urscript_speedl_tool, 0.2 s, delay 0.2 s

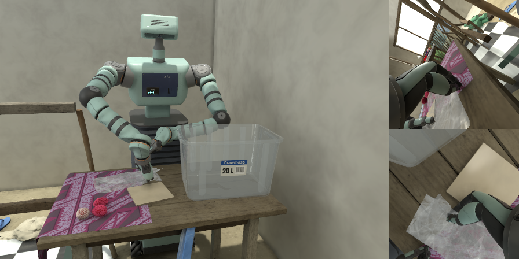R -192 481 1061, -16 57 81, 29 81 -51, 0, tips 12 34 105, 15 42 105, 5 37 55. L -247 493 1169, -9 95 -31, 92 20 34, 0, tips 11 -40 103, 18 -42 105, 3 -42 105. Camera 1109, 0 24 97, 100 -2 0

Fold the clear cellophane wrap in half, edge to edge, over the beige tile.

speedl(in_tool([-0.011, -0.034, -0.027, 0.00, 0.04, 0.02]), a=5) # right
rq_move(255) # right
set_thumb([0.000, 0.000, 0.000]) # right
set_index([0.000, 0.000, 0.000]) # right
set_middle([0.000, 0.005, -0.005]) # right
speedl(in_tool([-0.015, -0.014, -0.100, 0.01, -0.02, -0.02]), a=5) # left
rq_move(255) # left
set_thumb([0.000, 0.000, 0.000]) # left
set_index([0.000, 0.000, 0.000]) # left
set_middle([0.000, 0.000, 0.000]) # left
